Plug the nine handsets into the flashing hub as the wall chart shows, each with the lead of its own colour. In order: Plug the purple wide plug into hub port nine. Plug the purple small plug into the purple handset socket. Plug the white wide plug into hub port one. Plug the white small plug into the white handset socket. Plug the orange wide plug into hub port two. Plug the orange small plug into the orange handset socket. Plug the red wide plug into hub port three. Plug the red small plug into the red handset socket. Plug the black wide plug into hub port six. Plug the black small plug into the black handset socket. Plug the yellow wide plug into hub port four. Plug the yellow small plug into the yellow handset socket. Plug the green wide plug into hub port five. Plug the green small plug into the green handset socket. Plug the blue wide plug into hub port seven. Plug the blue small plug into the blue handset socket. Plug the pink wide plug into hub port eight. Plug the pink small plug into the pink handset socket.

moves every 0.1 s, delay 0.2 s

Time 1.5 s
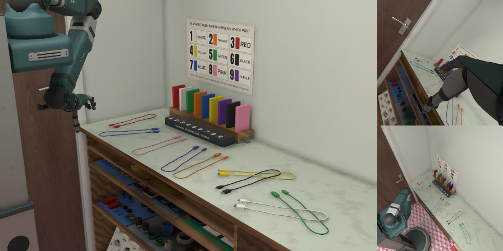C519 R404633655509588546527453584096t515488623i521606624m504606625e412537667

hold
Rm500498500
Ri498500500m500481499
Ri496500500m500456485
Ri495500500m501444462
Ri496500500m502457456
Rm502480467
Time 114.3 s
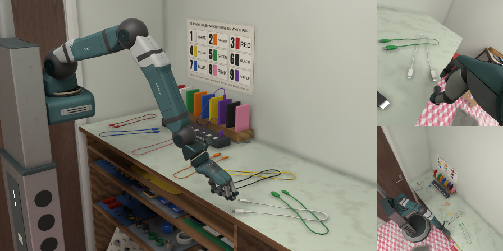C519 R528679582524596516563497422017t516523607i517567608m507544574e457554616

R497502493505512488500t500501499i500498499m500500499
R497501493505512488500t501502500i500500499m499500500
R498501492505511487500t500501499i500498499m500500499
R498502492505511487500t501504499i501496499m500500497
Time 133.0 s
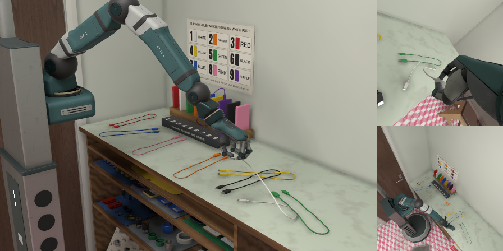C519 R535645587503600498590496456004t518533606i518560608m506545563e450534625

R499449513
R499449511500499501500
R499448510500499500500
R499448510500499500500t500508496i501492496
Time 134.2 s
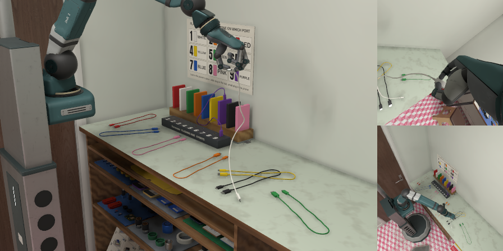C519 R533578601504600498593496462004t518533606i518560609m506545563e424507642

R499454507500499501500
R500460507500499501500
R500468506500499500500
R500476505500499500500
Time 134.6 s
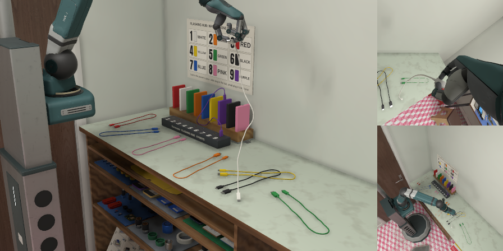C519 R532557604503600499593497464004t518533606i518560609m506545563e420505644

R500486503
hold
hold
hold
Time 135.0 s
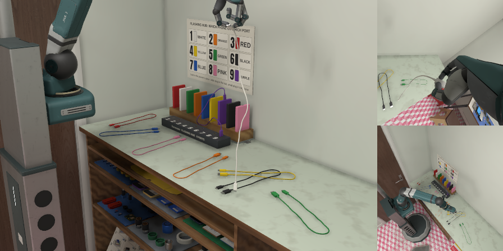C519 R532548606503600499594496465004t518533606i518560609m506545563e419505644

hold
hold
hold
hold
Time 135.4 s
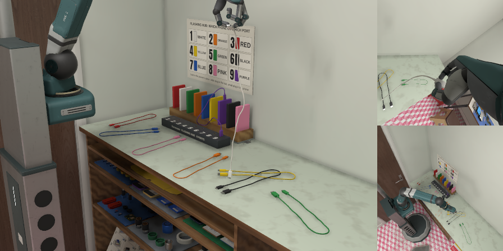C519 R532549606503600499594497465004t518533606i518560609m506545563e420505644

hold
hold
hold
hold
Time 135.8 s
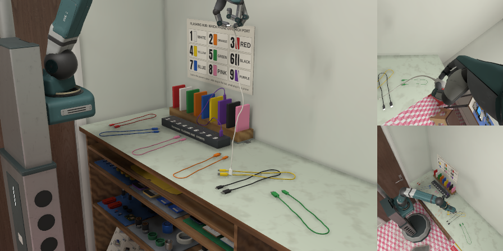C519 R532549606503600499594497465004t518533606i518560609m506545563e420505644

hold
hold
hold
hold
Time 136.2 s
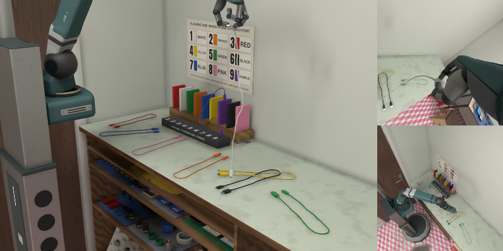C519 R532549606503600499594497465004t518533606i518560609m506545563e420505644

hold
hold
hold
hold
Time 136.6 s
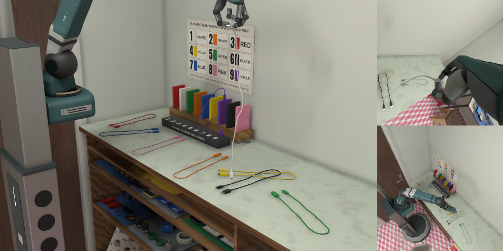C519 R532549606503600499594497465004t518533606i518560609m506545563e420505644

hold
hold
hold
hold
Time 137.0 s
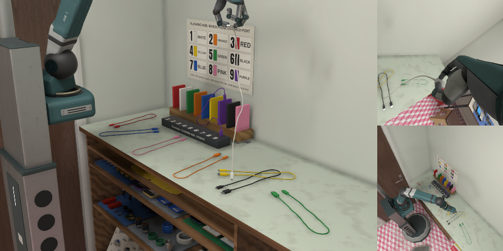C519 R532549606503600499594497465004t518533606i518560609m506545563e420505644

hold
hold
hold
hold
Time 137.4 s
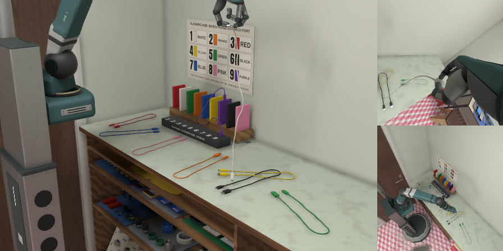C519 R532549606503600499594497465004t518533606i518560609m506545563e420505644

hold
hold
hold
hold
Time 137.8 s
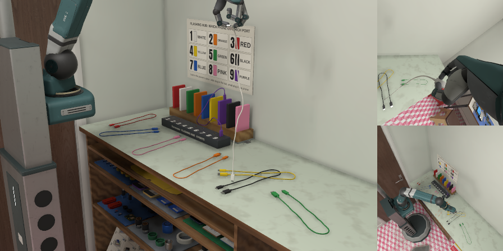C519 R532549606503600499594497465004t518533606i518560609m506545563e420505644

hold
hold
hold
hold
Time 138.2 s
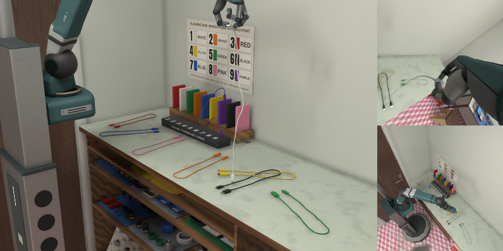C519 R532549606503600499594497465004t518533606i518560609m506545563e420505644

hold
hold
hold
hold
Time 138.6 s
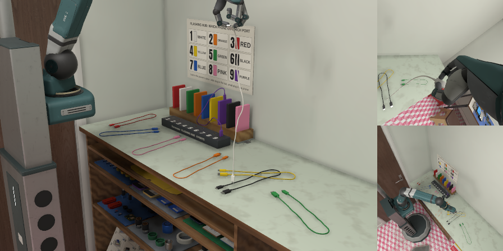C519 R532549606503600499594497465004t518533606i518560609m506545563e420505644

hold
hold
hold
hold
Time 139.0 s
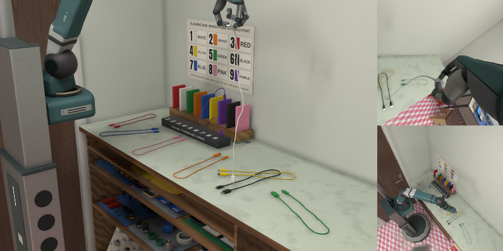C519 R532549606503600499594497465004t518533606i518560609m506545563e420505644

hold
hold
hold
hold
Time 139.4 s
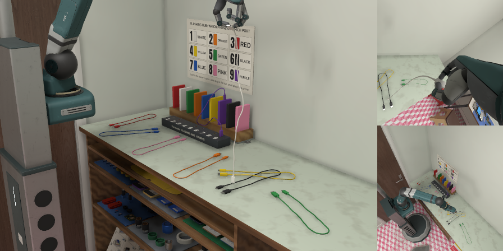C519 R532549606503600499594497465004t518533606i518560609m506545563e420505644

hold
hold
hold
hold
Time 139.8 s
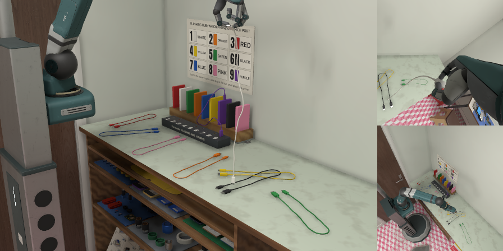C519 R532549606503600499594497465004t518533606i518560609m506545563e420505644

hold
hold
hold
hold
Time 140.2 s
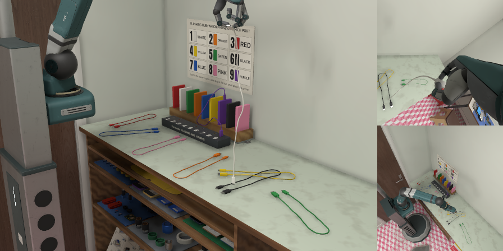C519 R532549606503600499594497465004t518533606i518560609m506545563e420505644

hold
hold
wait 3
R494500513500498500500
R488501528500496500500
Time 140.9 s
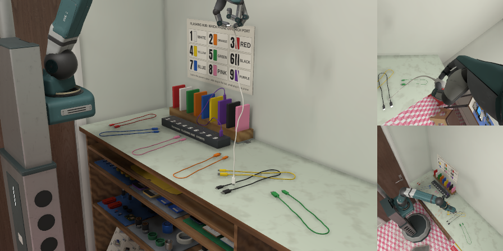C519 R532549606503600499594497465004t518533606i518560609m506545563e420505644

R482500538500494500500
R480500543500493500500i501495497
R481500545500493500500t500505497i501494496
R481500546501492500500t500506497i501493496
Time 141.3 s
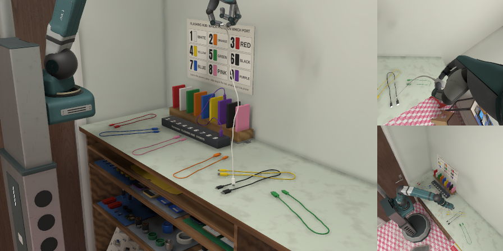C519 R527549618503600499596496471004t518533606i518560609m506545563e413502648

R480500547501492501500t500507496i501492495
R480501547501491501500t500508496i502491495
R480501547500491501500t500509496i502490495
R481501547500490500500
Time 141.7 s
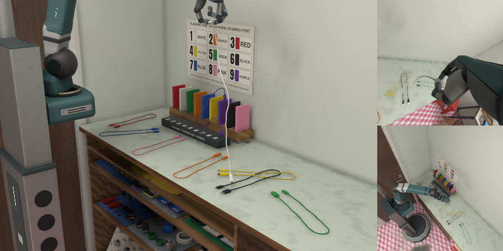C519 R518549637504600499598496482004t518533606i518560609m506545563e401499654

R481500547501490500500
R482500547501490501500i502490494
R484501546501490501500
R485501545501490500500
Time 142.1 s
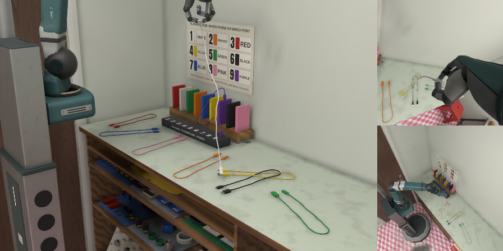C519 R509550655504600499600496497004t518533606i518560609m506545563e391498656

R486501543501490500500
R487500541501490500500
R490500535500492501500
R493501528501494501500
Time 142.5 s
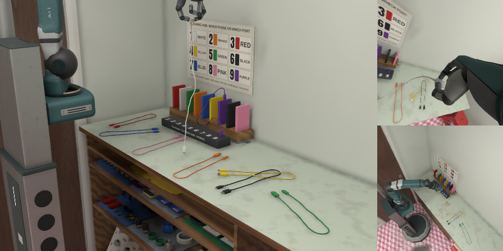C519 R502550673504600500599496512004t518533606i518560609m506545563e385498656

R496500517501496500500
Rt501508496i501492495
Rt501507497i501493496
Rt501504498i501495497
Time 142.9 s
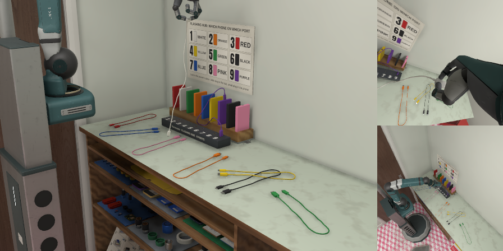C519 R500550682504600500598496519004t518533606i518560609m506545563e383498656

Rt500504498
R500500501
R500500501
hold
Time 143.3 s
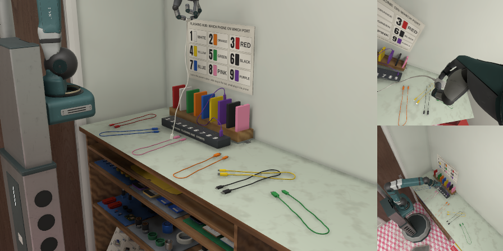C519 R500550682504600501598496519004t519533606i518560609m506545563e383498656

hold
hold
hold
hold
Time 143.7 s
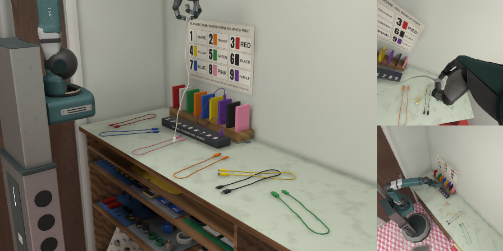C519 R500550682504600501598496519004t518533606i518560609m506545563e383498656

R496510510500497500500
R491520520500495500500
R487524528500493500500
R484522532500491500500
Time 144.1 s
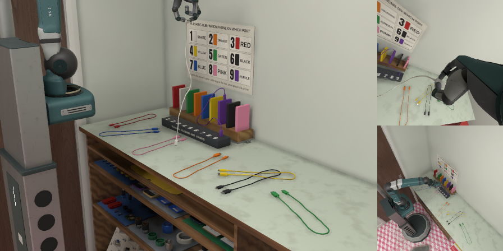C519 R499553685504600501597496522004t518533606i518560609m506545563e383498656

R482519537500490500500t500505497
R481516542501489500500t501506497i501494497
R480514545501488501500t501507496i501493496
R479513546500488501500t501508496i501492496
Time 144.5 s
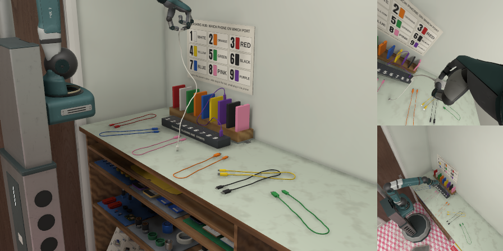C519 R491563701504600501593496537004t518533606i518560609m506545563e382498654

R478513546501488500500t500509495i501491495
R478513546501488500500t500510495i502490495
R478513546501488500500
R478514547501488500500
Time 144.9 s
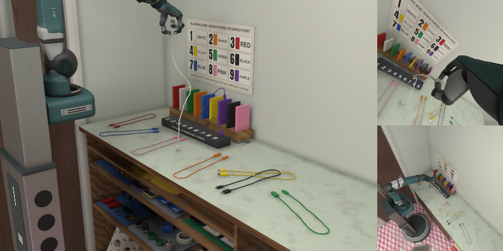C519 R483568717503600501586496551004t519533606i518560609m506545563e384498654

R478517546501488501500
R478521545500489501500
R479527542501490500500
R481533539501491500500
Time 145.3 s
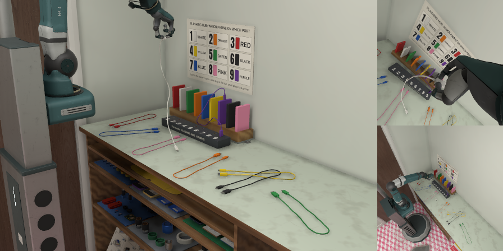C519 R474576737502600501574497567004t518533606i519560609m506545563e390498659

R482537536501492500500
R484541534501492500500
R488544530500493500500
R496545524500495500500
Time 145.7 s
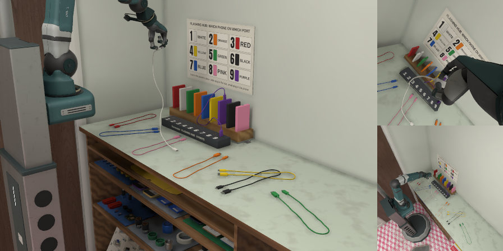C519 R467589750503600502567497575004t518533606i519560609m506545563e396499665

R511543510500499498500
R524540495500502497500
R533534483499504497500
R538528477498505497500
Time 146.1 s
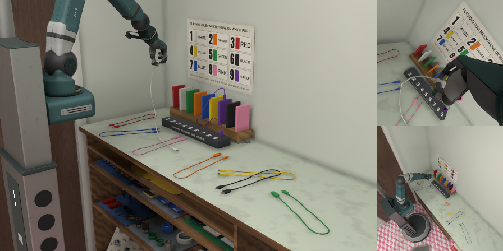C519 R469608757504600501563496578004t518533606i519560609m506545563e405502677

R540526475498505496500
R541526474498505496500
R541526473498505497500
R542526473498505497500
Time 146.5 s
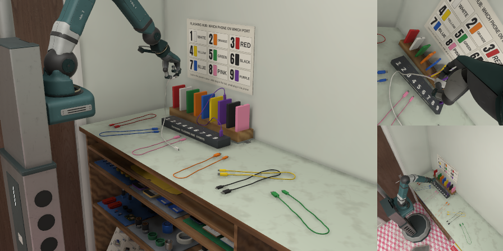C519 R485621749508600498568495574004t518533606i519560609m506545563e416507683

R542525473498505497500
R541525473497504497500
R541526473497504497500
R541526473497504496500
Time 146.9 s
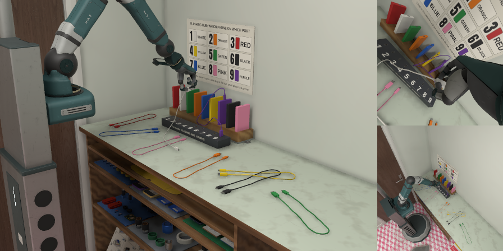C519 R502632738512599494573495568004t518533606i519560609m506545563e428514685

R541526473497504496500
R541526473497503497500
R540526473497503497500
R538528474497503497500
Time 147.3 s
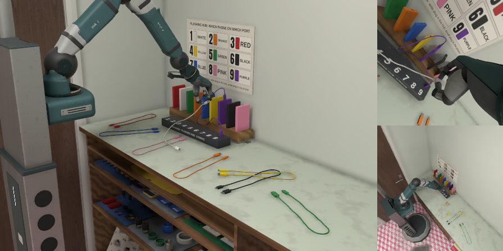C519 R521645726516598489576495564004t518533606i519560609m506545563e444526685

R533534478498502498500
R525541484498502498500
R515544490
R506542495
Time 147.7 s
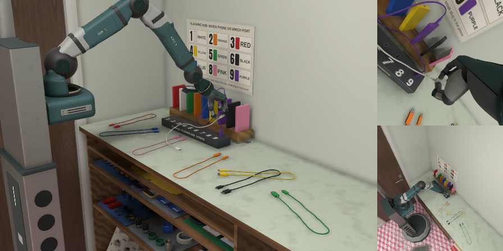C519 R534657718517597485578496562004t518533606i519560609m506545563e453535684

R501535498
R500526499t502510495i501490494
R500515500t502508496i501491495
R500505500t502505498i501494497
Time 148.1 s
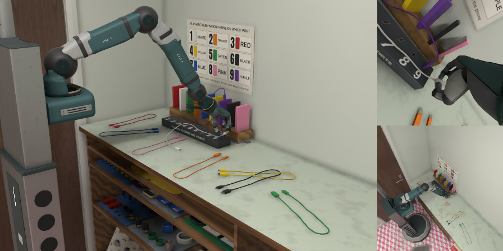C519 R537675716518597484579495562004t518533606i519560609m506545563e461551686

Rt501504498i501495497
hold
hold
hold
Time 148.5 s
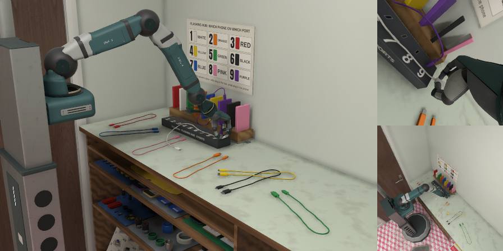C519 R537676716519597484579495562004t519533606i518559609m506545563e461552686

hold
R500500499
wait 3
R503499494502504501500t500503498i501496498
R506500487504508503500m500500501
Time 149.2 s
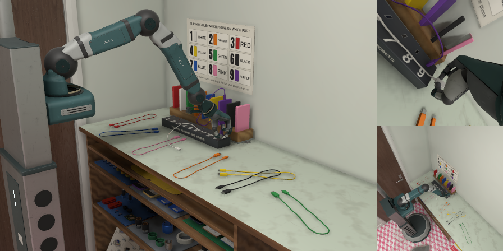C519 R537676716519597484579495562004t519533606i518560609m506545563e461552686

R509506482506512504500t499502499i500497499m500499502
R510512479507514504500m500499503
R510515478507514504500m500499503
R510516478507514504500
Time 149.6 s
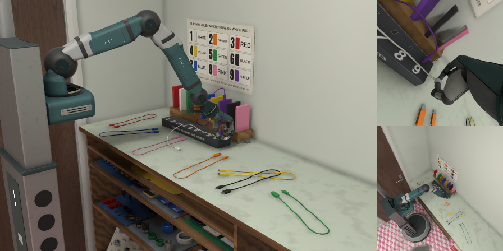C519 R539678710512599489586495550004t519533606i518560609m506545564e464554682

R511515477507514503500m500500502
R509515479507513503500
R506514485505509502500
R504512491503505501500
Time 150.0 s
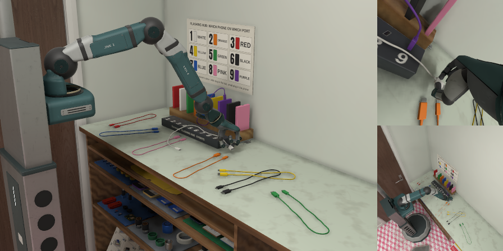C519 R543684701505600497595496531004t519533606i518560609m506544567e467561677

R502510495
R501508498t500501499i500498499
R500506499500500500500i500499500
Rt500499501i500501500
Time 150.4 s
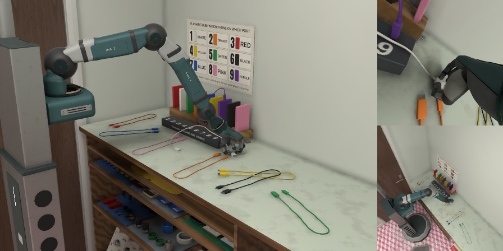C519 R545689698503600501597497523004t519533606i518560609m506544567e468564676

Rt500496501i500503500
Rt499494501i499505500
Rt499492500i499509499m500500502
Rt498492500i499509499m500499505
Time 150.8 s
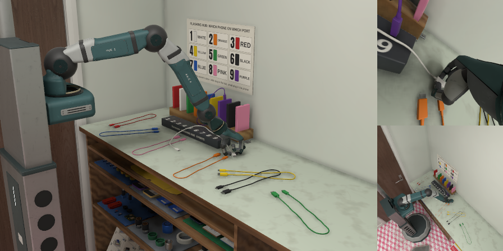C519 R545690698503600501597497523005t519532606i518561608m506544567e469565676

Rt498493501i499507500
Ri500501500m500500504
R499502500t499497500i500498500
Rt500502501i501495500m500500502
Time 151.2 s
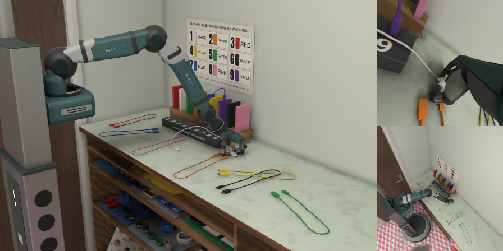C519 R545690698503600501597497523018t517523606i517570608m506543572e469565676

Rt501503500i501495500
Ri501495500
Rt500504500i500495500
Ri500495500
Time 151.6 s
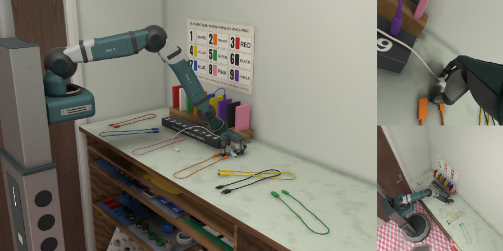C519 R545690698503600501597497523016t517524606i518566608m506543574e469565676

Rt500504501i500495501
R500502500t501504501i501495501
Ri501495500
Rt501504500i501495500
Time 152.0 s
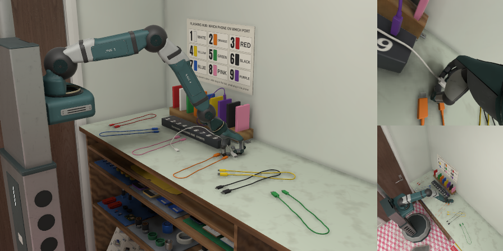C519 R545690698503600501597497523009t517528606i518561608m506543574e469565676

Rt500500499i500499499
Rt500502499i500498498m500500498
Rt500502499i500497498m500500497
Rt500503500
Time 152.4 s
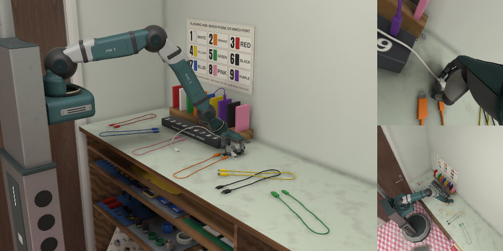C519 R545690698503600501597497523005t517530606i519558608m506543574e469565676

Rm500500497
Rm500500497
hold
Rm500500497
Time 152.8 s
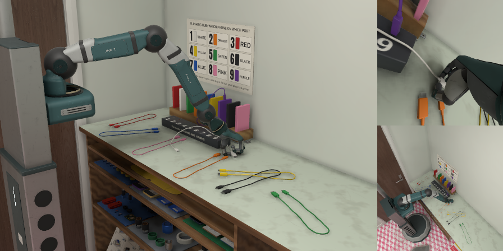C519 R545690698503600501597497523004t517532606i518558608m506543571e469565676

hold
R501501500m500500497
R501499500
R500497500
R500495500m500501498
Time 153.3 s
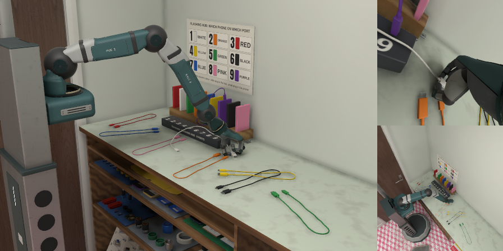C519 R545690698503600501597497523004t517532606i518558608m506543566e469565676

R500496500
hold
hold
hold
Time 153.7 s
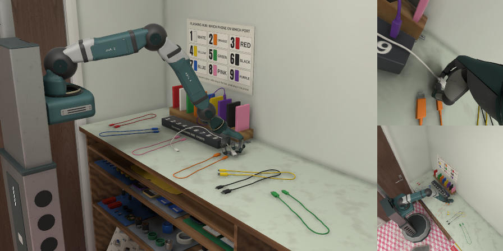C519 R545689698503600501597497523005t517532607i518558608m506544564e468564676

hold
R500483501t500502498i501495498
R499466503499498499500t500506497i501492496m500500501
R496455508497495499500t501508496i502490495m500501500
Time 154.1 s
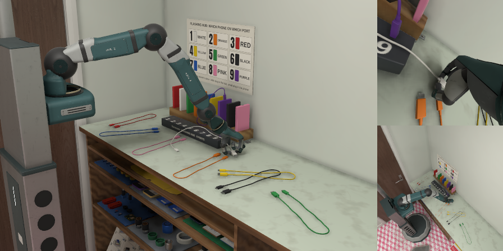C519 R545686698503600501597497523005t517532607i518558608m506544564e468561676

R493451513495491498500m500501499
R492449518494488497500t500509495i502488494
R491451521493487497500
R490462523493486497500t500508496m500500499
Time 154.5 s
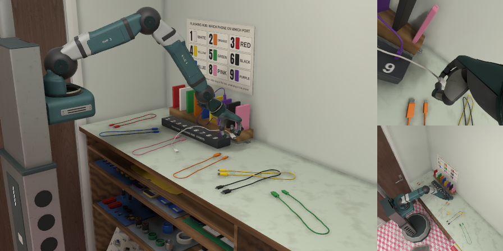C519 R543666703507600495593495535004t518533606i518558608m506545564e461545677

R489477524492485496500
R490501523492485496500
R491522521493487496500
R494537514496492498500
